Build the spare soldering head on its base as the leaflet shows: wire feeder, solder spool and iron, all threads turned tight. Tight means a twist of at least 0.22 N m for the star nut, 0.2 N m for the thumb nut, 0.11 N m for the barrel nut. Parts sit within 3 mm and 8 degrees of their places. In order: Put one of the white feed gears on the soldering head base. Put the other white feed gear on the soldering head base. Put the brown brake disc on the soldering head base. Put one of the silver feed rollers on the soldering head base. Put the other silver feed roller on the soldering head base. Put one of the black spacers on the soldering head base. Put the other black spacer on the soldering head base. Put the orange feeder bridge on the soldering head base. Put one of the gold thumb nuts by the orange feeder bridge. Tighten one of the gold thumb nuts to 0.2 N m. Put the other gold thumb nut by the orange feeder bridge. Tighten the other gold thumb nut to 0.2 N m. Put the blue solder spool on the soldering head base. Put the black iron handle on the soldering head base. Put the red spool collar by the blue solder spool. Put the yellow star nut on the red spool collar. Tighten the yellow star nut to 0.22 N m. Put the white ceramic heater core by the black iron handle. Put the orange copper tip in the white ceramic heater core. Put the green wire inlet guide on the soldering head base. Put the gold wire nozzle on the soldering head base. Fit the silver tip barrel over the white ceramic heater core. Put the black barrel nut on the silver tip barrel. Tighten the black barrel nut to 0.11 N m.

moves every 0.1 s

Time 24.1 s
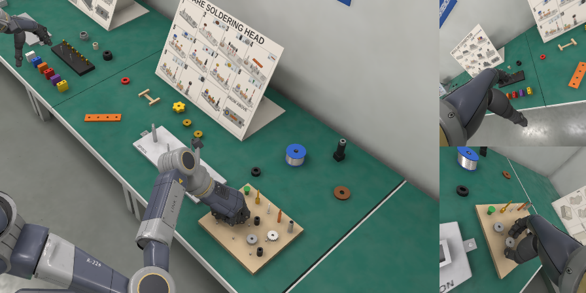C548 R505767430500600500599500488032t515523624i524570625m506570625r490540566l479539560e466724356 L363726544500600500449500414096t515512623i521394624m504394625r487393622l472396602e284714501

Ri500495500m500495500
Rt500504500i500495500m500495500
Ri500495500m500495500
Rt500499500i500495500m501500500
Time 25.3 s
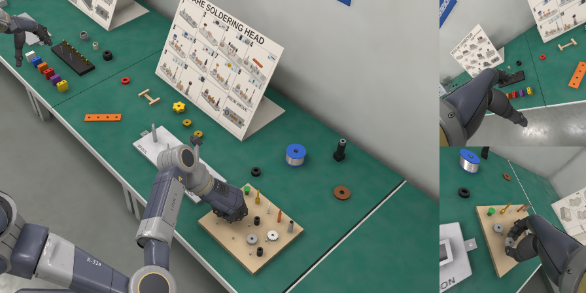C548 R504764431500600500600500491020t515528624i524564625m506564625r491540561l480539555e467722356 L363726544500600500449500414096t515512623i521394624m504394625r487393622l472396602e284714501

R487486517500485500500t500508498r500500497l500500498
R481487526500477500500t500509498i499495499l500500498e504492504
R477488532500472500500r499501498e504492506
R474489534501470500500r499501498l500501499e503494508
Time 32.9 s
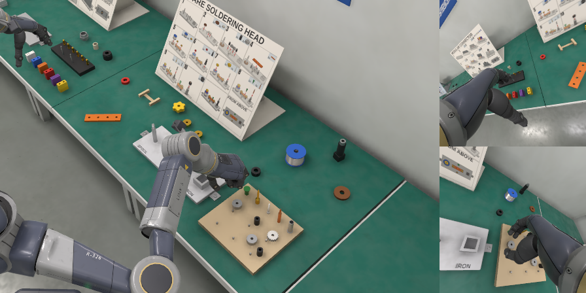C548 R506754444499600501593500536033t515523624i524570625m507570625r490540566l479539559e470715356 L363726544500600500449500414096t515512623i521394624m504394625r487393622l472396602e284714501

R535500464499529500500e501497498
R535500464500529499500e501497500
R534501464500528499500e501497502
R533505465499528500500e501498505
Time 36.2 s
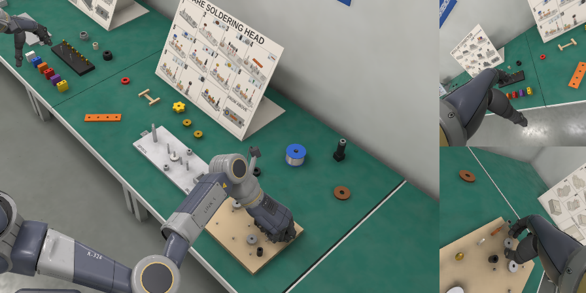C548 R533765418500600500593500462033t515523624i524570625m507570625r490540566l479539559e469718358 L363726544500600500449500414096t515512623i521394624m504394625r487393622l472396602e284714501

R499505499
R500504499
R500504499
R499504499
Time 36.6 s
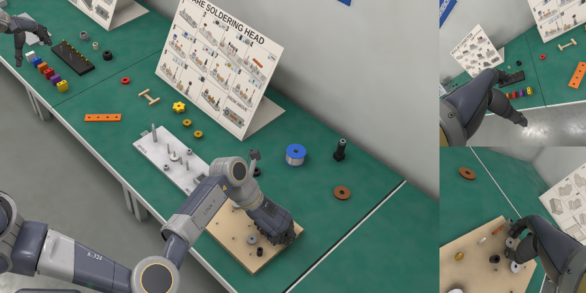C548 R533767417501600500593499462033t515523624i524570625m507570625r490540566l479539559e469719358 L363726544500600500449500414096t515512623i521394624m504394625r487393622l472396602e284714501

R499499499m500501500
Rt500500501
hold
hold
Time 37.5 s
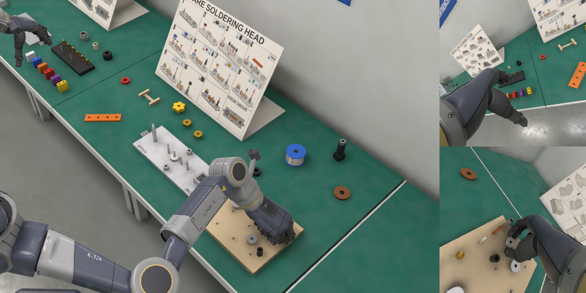C548 R533767418500600501593500463026t515526625i524567625m507568625r490540566l479539559e469719358 L363726544500600500449500414096t515512623i521394624m504394625r487393622l472396602e284714501

Rt500506499i500495500m500495500
R500500499t500506499i500495500m500495500
Rt500501500i500495500m499500500
Rt500505499i499499500m499498499
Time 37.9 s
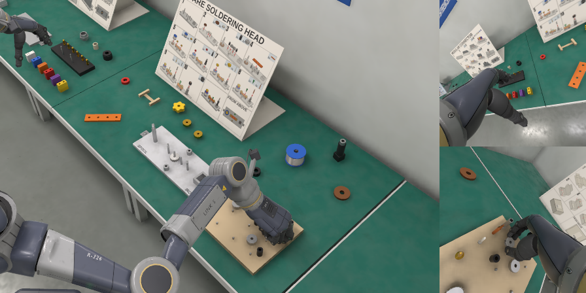C548 R533767418500600500593500463021t515528625i524563626m507565626r490540566l479539559e469719358 L363726544500600500449500414096t515512623i521394624m504394625r487393622l472396602e284714501

Rt501510497i499498499m500497498r500501498l500500498
Rt501514496i499496498m500494498r500500497
Rl501500497
R500496499i499493498m500493498r500500497
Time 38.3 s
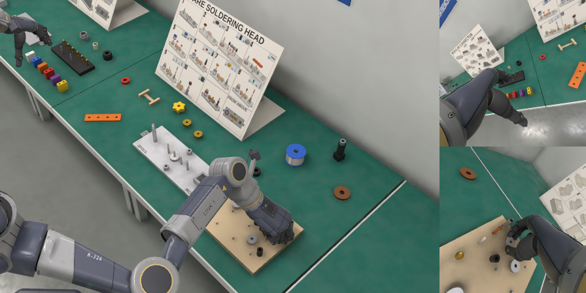C548 R533767418500600500593500463020t515530624i524564625m506565625r490540563l479539557e469719358 L363726544500600500449500414096t515512623i521394624m504394625r487393622l472396602e284714501

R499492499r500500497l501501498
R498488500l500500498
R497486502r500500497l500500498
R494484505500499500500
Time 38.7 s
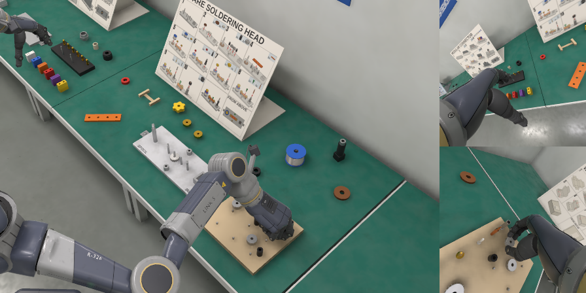C548 R532762418500600500593500463020t515530624i524564625m506565626r490540560l479540555e469717358 L363726544500600500449500414096t515512623i521394624m504394625r487393622l472396602e284714501

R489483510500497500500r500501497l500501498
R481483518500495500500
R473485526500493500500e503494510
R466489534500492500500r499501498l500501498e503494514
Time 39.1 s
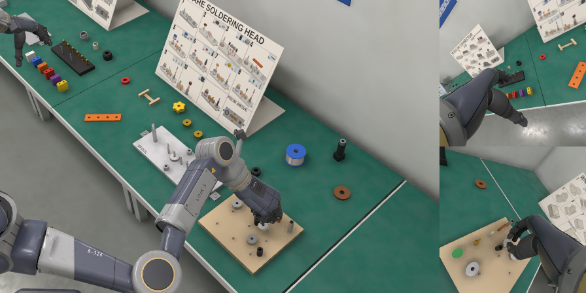C548 R524755426500600500595500470004t516540622i523558624m506559624r491541558l479541553e470715360 L363726544500600500449500414096t515512623i521394624m504394625r487393622l472396602e284714501

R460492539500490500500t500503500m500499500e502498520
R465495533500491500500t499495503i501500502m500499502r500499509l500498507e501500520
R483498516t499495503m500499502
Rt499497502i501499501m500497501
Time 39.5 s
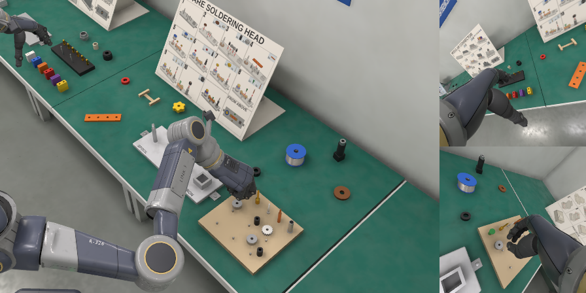C548 R511753439501600500598499481005t515538624i524558625m506558625r490540563l479539557e471714367 L363726545500600500449500414096t515512623i521394624m504394625r487393622l472396602e284714501

Rt500502501i500495500m500495500
R500500499500500500500t500504500i500494500m500495500
R502499497t500493500i500506500m500508500
R509496489500499500500t500484500i500514500m500517500
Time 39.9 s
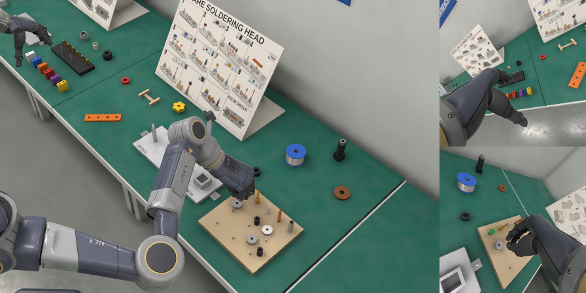C548 R512753439501600500598499481000t515539624i524554626m506554625r490540566l478539559e471714367 L363726544500600500449500414096t515512623i521394624m504394625r487393622l472396602e284714501

R519493480500498500500t500484500
R530491470500497500500i500511500
R535495465500496501500e499494474
R530510469501496501500e497501478
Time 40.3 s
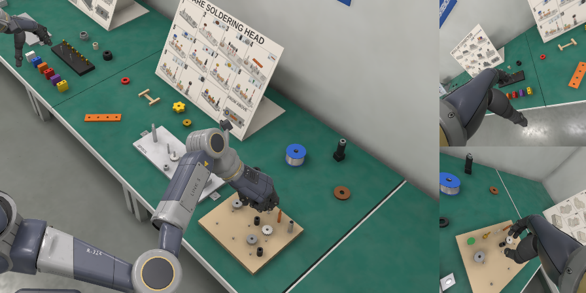C548 R524751427500600500599500485032t515524624i524570626m506570625r490540566l478539559e471713358 L363726544500600500449500414096t515512623i521394624m504394625r487393622l472396602e284714501

R520523478e494511485
R510527489500499499500e495513494
R503522496e496511499
R500511498e498505500
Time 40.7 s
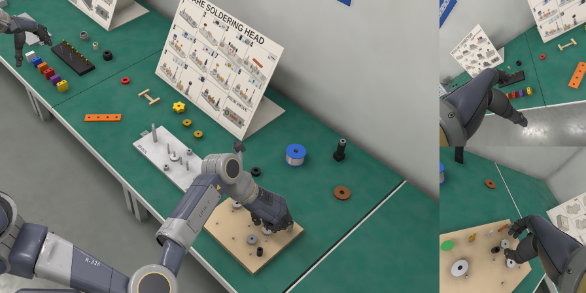C548 R530761421500600500599500488033t515523624i524571626m506571625r490540566l478539559e468717353 L363726544500600500449500414096t515512623i521394624m504394625r487393622l472396602e284714501

hold
hold
hold
R499500500
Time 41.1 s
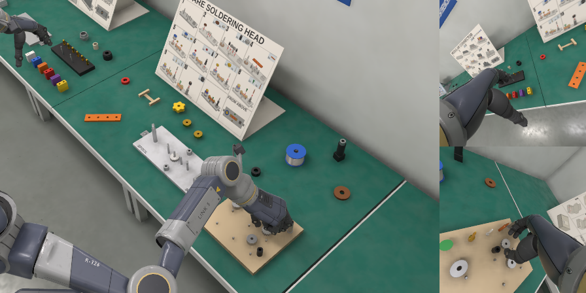C548 R530762421500600500599500488033t515523624i524571626m506571625r490540566l478539559e468717353 L363726544500600500449500414096t515512623i521394624m504394625r487393622l472396602e284714501

R499502500
R499505500
R499505499
R499505499
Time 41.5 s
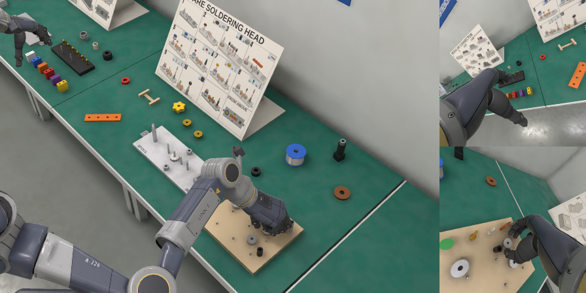C548 R530764421500600500599500488033t515523624i524571626m506571625r490540566l478539559e468718353 L363726544500600500449500414096t515512623i521394624m504394625r487393622l472396602e284714501

R499505499
R499505500
R500504500
R500504499
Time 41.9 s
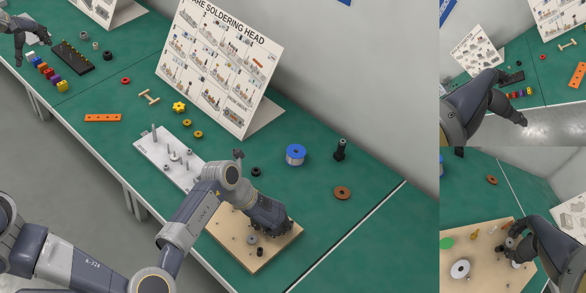C548 R530766422500600500599500488033t515523624i524571626m506571625r490540566l478539559e468720354 L363726544500600500449500414096t515512623i521394624m504394625r487393622l472396602e284714501

R499504499
R499504499
R499499499
hold
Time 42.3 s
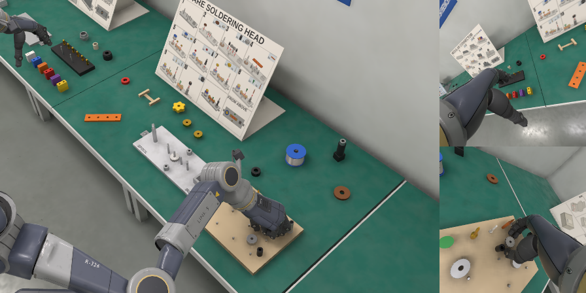C548 R529767422500600500599500488033t515523624i524571626m506571625r490540566l478539559e467720354 L363726544500600500449500414096t515512623i521394624m504394625r487393622l472396602e284714501

hold
hold
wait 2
R500500499500499500500t500503500i500496500m500497500
Rt500505500i500494500m500495500
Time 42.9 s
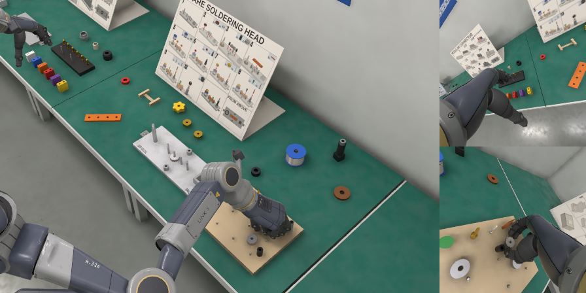C548 R530767421500600500599500488030t515524624i524569626m506569625r490540566l478539559e467720353 L363726544500600500449500414096t515512623i521394624m504394625r487393622l472396602e284714501

R499499499m500495500
Rt500504500i500494500m500495500
Rt500504500i500494500m500495500
Rt500499500i500499500m500495500
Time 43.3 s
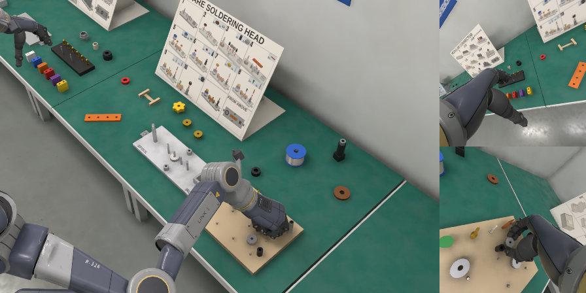C548 R530767421500600500599500488022t515527625i524563626m506564626r490540566l478539559e467720353 L363726544500600500449500414096t515512623i521394624m504394625r487393622l472396602e284714501

Rt500504499i499498499m500499499
Rt501509497i499497498m500498498r500500498l501501498
Rt501514497i499495498m500497498r500500497
Rt501512497l501501497
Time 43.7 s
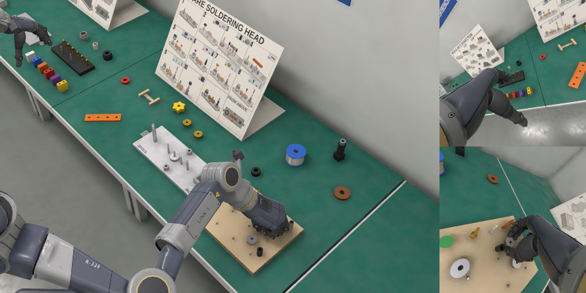C548 R530767421500600500599500488020t515529624i524564625m506564625r490540564l479540557e467720353 L363726544500600500449500414096t515512623i521394624m504394625r487393622l472396602e284714501

R499496499i499494498m500495498r500500497
R499492499r500500497l500500498
R500489500500501500500l500500498
R499489500i499494499r500500497l500500498
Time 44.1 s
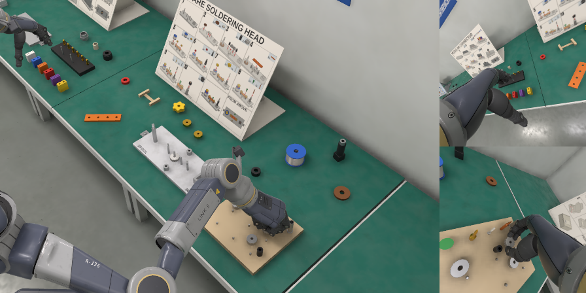C548 R530763422500600500599500488020t515529624i524563625m507564625r490540561l479540555e468719354 L363726544500600500449500414096t515512623i521394624m504394625r487393622l472396602e284714501

R499488500
R499486500r500500497l500501498
R498484501500499500500
R496482502
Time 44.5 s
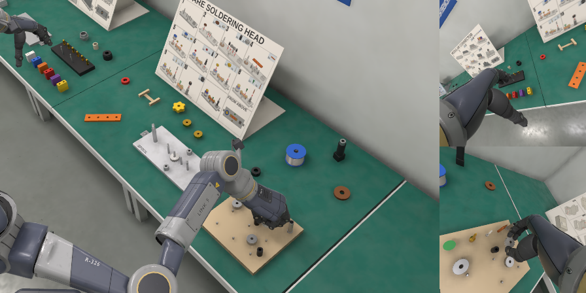C548 R529757422500600500599500488020t515529624i524563626m507564625r491540558l479541553e469717354 L363726544500600500449500414096t515512623i521394624m504394625r487393622l472396602e284714501

R494479504r499501498l500501498e504489503
R492477507500499500500e505487505
R486476513500498500500e505488508
R479477519500497501500r500502499e505489512
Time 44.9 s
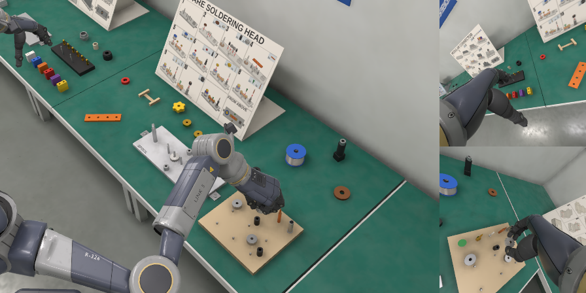C548 R524747427500600500600500490020t515529624i524563626m507564625r490541556l478542551e470712355 L363726544500600500449500414096t515512623i521394624m504394625r487393622l472396602e284714501

R471484528500496501500e504493518
R464492535500495500500e503497523
R459499540500495500500e502501528
R455504543500494500500e500504533
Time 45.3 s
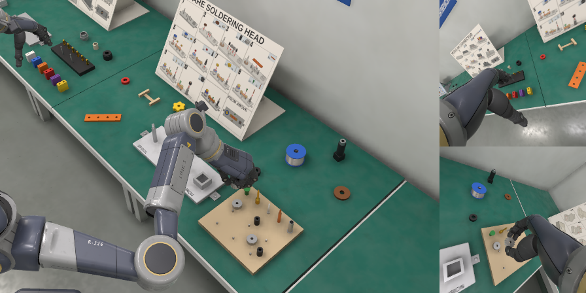C548 R507744443500600500600500498020t515529624i524563626m507564625r490542556l478542551e472710365 L363726544500600500449500414096t515512623i521394624m504394625r487393622l472396602e284714501

R454506544500494500500e498504537
R455507544500494500500e496502540
R455507543500494501500e494501540
R456508542500494501500e492500539
